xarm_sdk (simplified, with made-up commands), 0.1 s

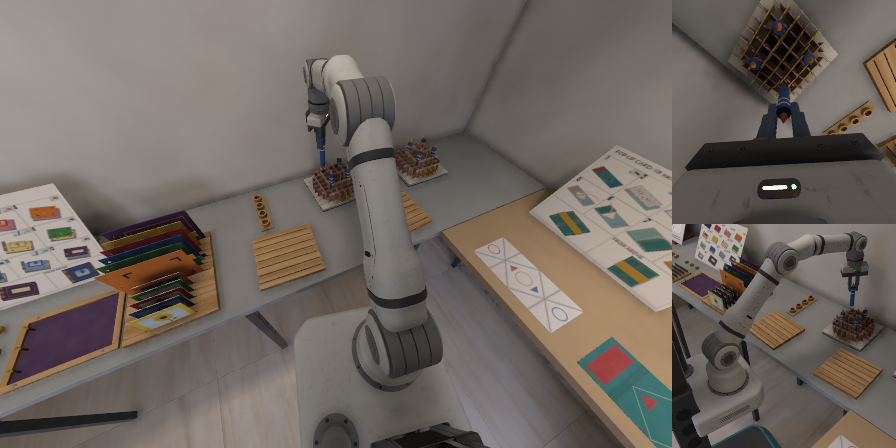R 726 47 1010, 0 1 -100, -88 48 0, 19. Camera -3 136 1482, 60 -12 -79, -19 -98 0
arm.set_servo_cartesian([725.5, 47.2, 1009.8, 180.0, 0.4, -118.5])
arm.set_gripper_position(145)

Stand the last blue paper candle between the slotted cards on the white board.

arm.set_servo_cartesian([725.0, 47.9, 996.3, 180.0, 0.4, -118.5])
arm.set_gripper_position(0)
